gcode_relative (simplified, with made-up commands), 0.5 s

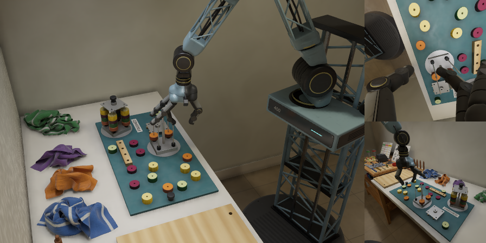R 499 -270 196, 1 -2 -100, 86 -50 2, 51, tips 0 -38 176, 30 123 159, 0 36 178, -30 124 157. Camera 1274 897 1104, -46 -70 -55, -83 55 0

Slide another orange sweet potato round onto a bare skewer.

G91 G1 X1.4 Y31.9 Z-69.6 A0.2 B0.0 C17.7 S52.8
M100 (thumb) 0.0 -1.1 0.1
